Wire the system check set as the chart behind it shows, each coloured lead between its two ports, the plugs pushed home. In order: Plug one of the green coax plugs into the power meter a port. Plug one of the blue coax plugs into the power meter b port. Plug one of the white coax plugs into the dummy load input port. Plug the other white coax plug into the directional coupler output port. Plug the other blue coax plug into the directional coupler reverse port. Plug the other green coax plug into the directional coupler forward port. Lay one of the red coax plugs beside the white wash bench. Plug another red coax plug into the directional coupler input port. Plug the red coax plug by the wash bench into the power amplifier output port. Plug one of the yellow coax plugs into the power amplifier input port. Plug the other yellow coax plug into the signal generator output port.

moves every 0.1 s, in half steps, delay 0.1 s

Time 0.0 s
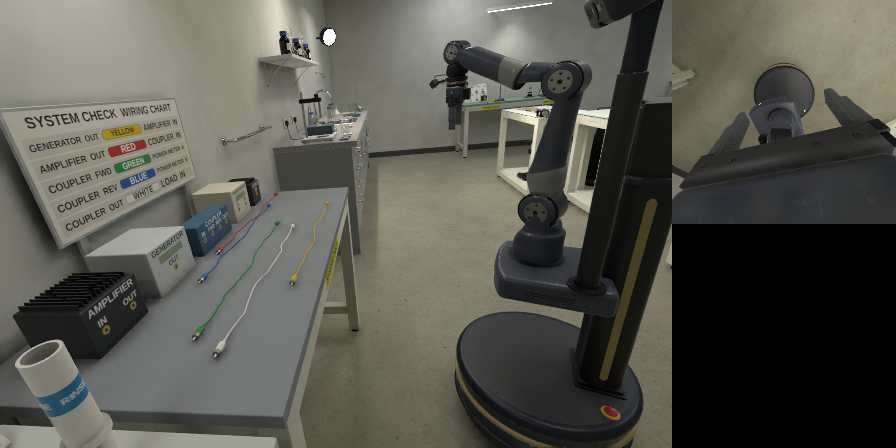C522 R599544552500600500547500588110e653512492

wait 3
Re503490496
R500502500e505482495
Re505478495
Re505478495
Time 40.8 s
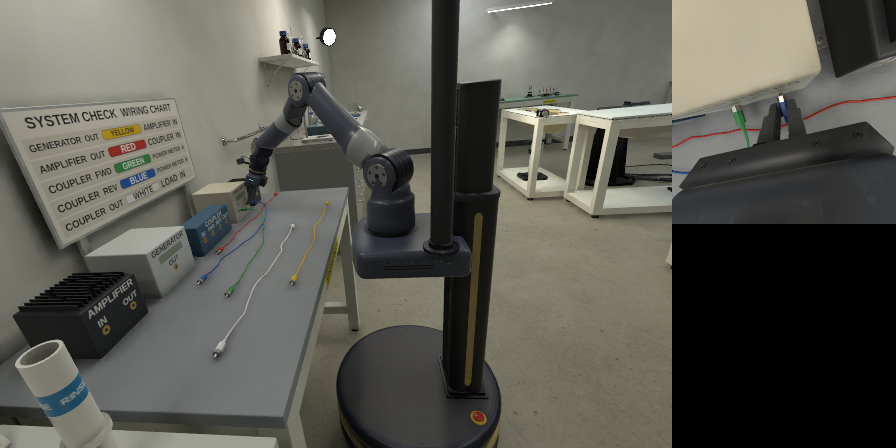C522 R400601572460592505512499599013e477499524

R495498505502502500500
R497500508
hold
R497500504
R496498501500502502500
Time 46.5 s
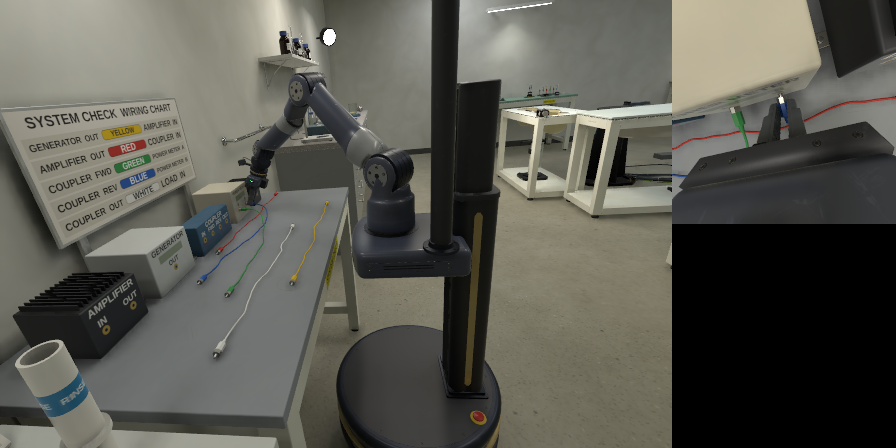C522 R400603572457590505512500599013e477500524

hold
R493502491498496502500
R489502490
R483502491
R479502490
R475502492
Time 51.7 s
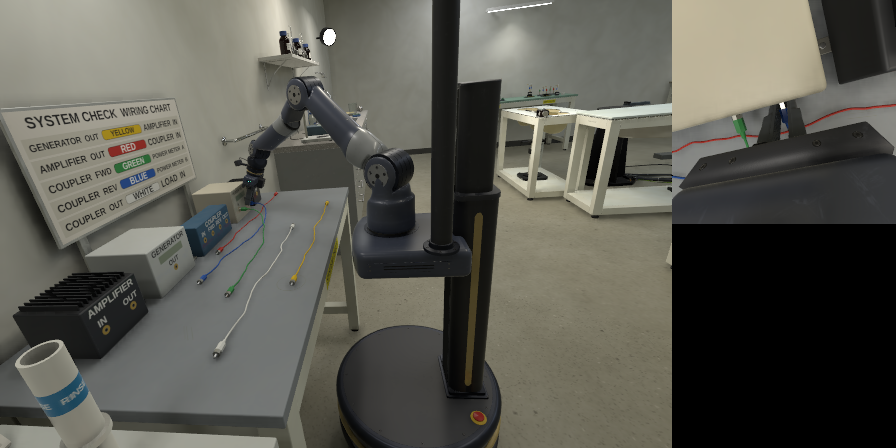C522 R397603572460592504512500599013e474502525

R498500500500500502500
R498500500501500504500
hold
hold
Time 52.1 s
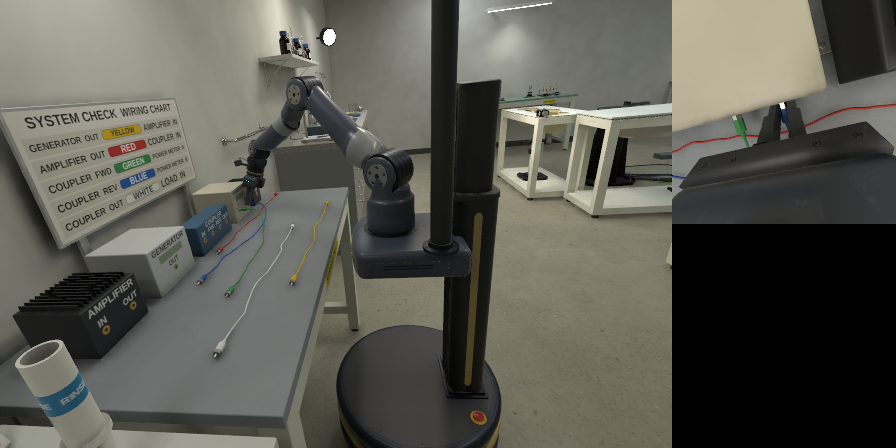C522 R397603572460592505512500599013e475502525

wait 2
R498500498501498504500
R502498498
hold
R505498497
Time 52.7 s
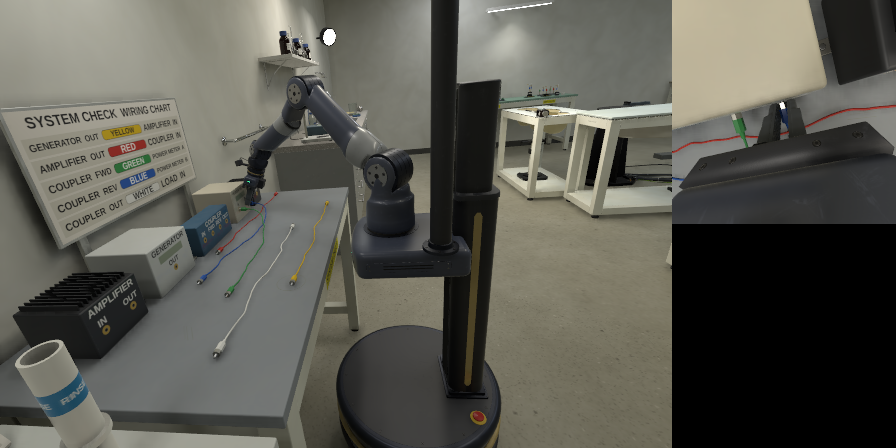C522 R397603572458591505511499599013e475501525

hold
hold
R502498498500500500500
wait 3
R502498498500500500510
R502498498500500500509
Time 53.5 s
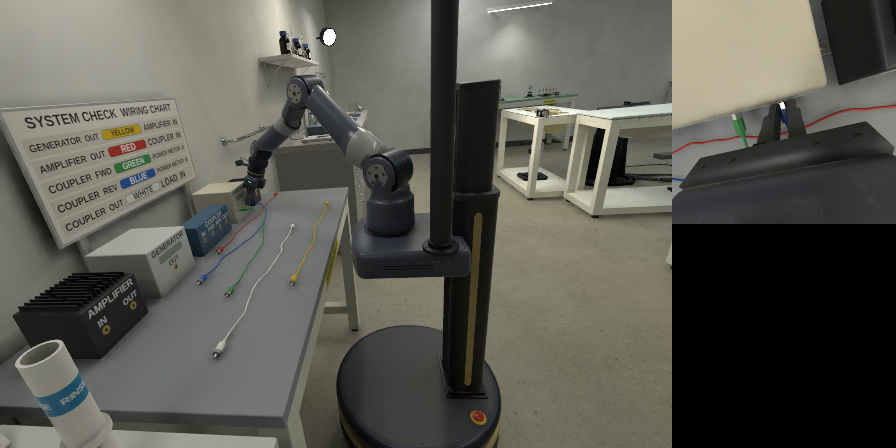C522 R397603572458591505511499599013e475501525

hold
hold
R504498499
R512500498
R514502498498500500478
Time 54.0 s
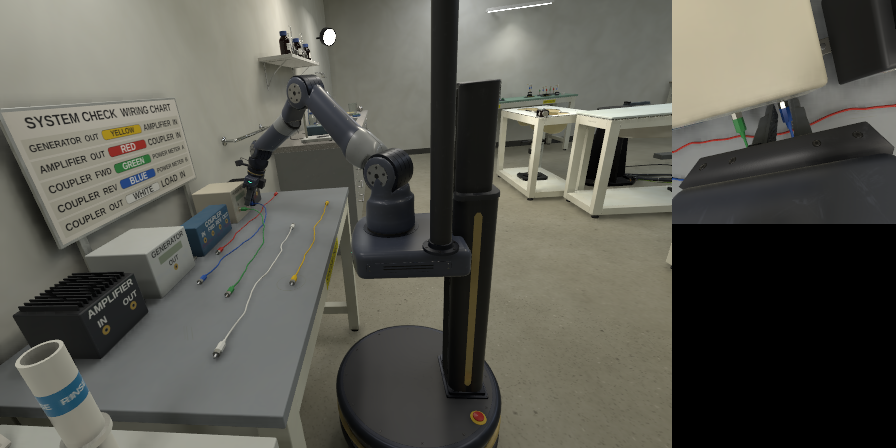C522 R397603572458591505511499599022e475501524

R510502500
hold
hold
hold
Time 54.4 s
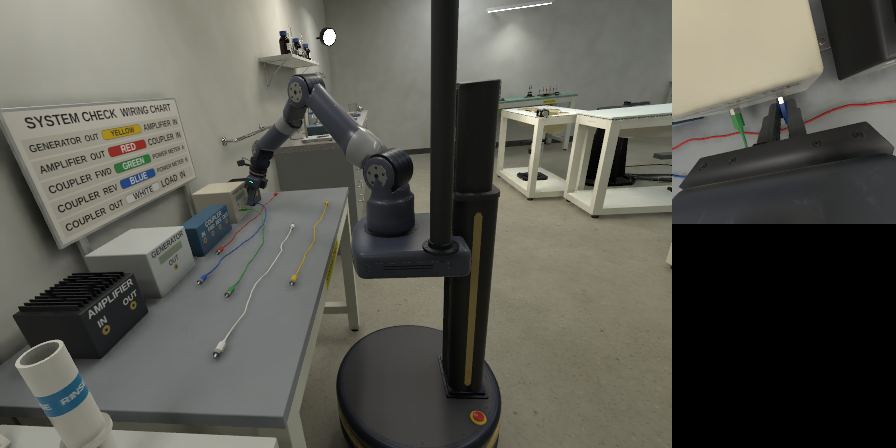C522 R399603572458591505511500599013e476500525

hold
R502500498
R498500500
R494500499
R488502500
R484502501
R482502501
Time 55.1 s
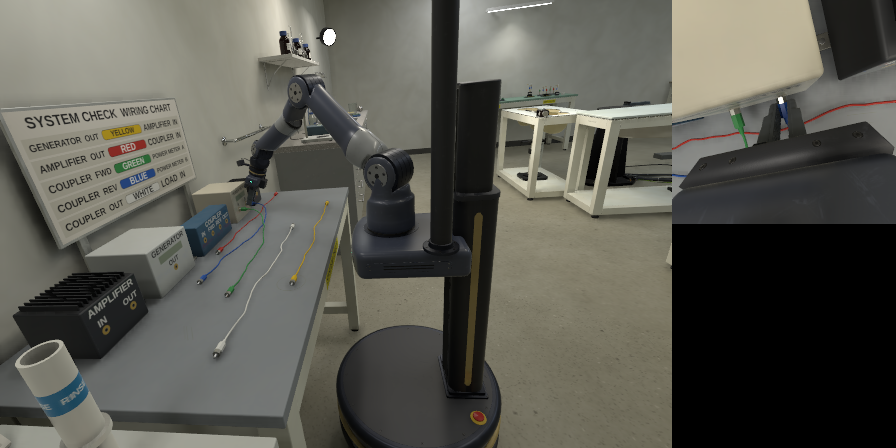C522 R398603572459591504511500599013e476501525

R477502502
R473502504
R498502500502500502500
hold
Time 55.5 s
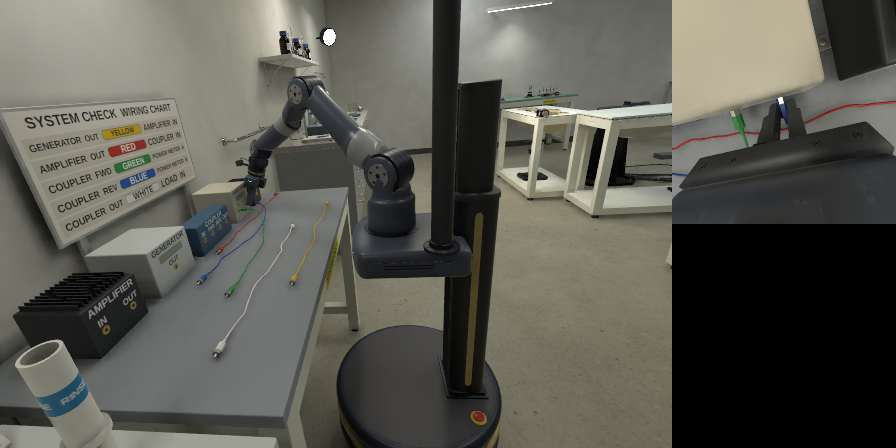C522 R398603572461592504511501599013e475502525

hold
hold
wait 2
R500500498500498502500
R505500497
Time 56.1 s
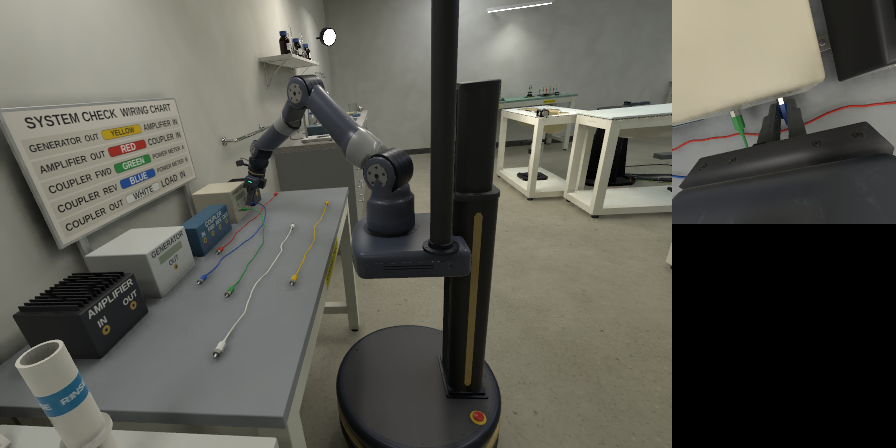C522 R398603572460591505511500599013e476501525

R507500497
hold
hold
R502498498500500500500
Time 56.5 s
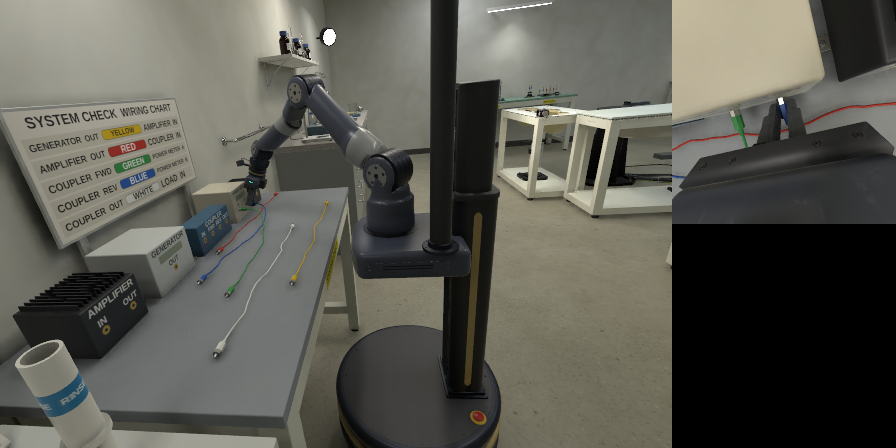C522 R398603572458591505511500599013e476501525

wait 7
R502498498500500500515
hold
hold
hold
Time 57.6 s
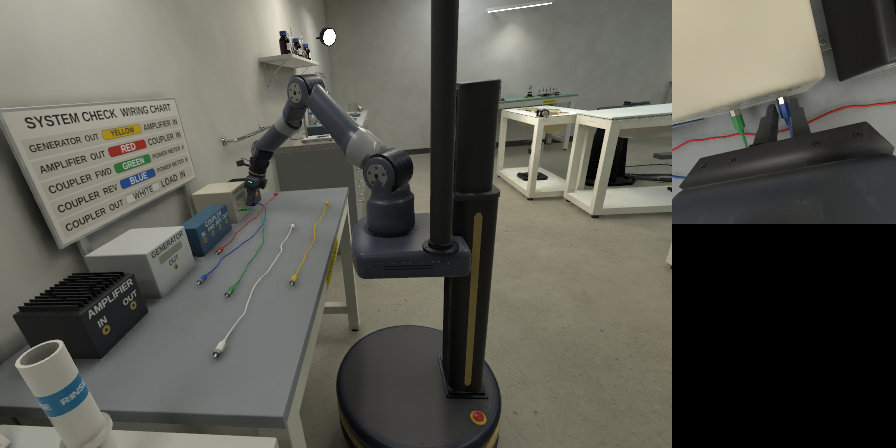C522 R398603572459591505511500599028e476501525

R504496501
R516486499
R532472493500502500500
R546462479500512500500
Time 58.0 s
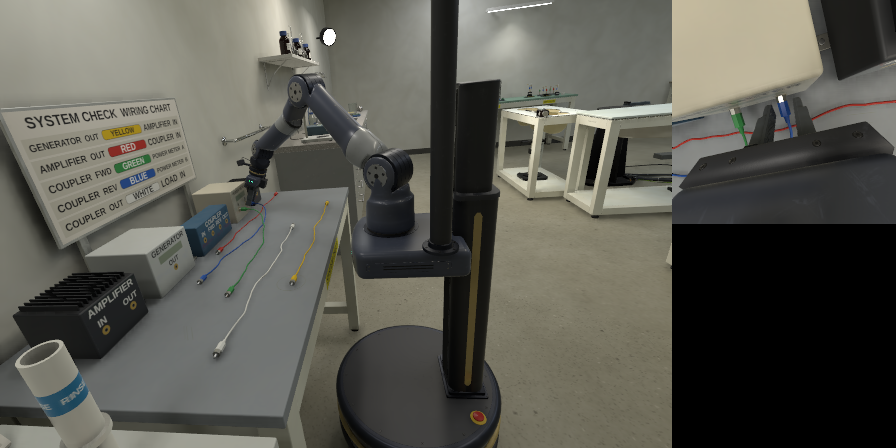C522 R400602572459591505511500599028e477500524

R554460467500524500500
R555468448500538498500
R555480436502550498500
R554486432502556500500
